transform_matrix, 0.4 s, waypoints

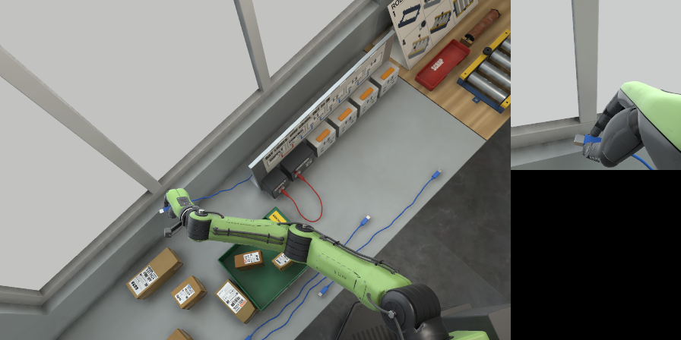R 615 -661 311, 55 -14 -82, -6 -99 13, 4, tips 17 33 124, 16 59 125, 6 45 63, -10 43 55. Base. Camera 256 -183 1621, 4 -36 -93, -95 28 -15
matrix: 0.832 -0.056 0.552 0.615 0.026 -0.990 -0.139 -0.661 0.554 0.130 -0.822 0.311; gripper: 0.004; thumb: 0.017 0.033 0.124; index: 0.016 0.059 0.125; middle: 0.006 0.045 0.063; ring: -0.010 0.043 0.055
base: 0.000 0.000 0.000

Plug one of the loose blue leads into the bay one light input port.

matrix: 0.733 -0.140 0.665 0.611 -0.021 -0.983 -0.183 -0.639 0.680 0.120 -0.724 0.391; gripper: 0.000; thumb: 0.017 0.051 0.118; index: 0.019 0.042 0.119; ring: -0.010 0.043 0.056
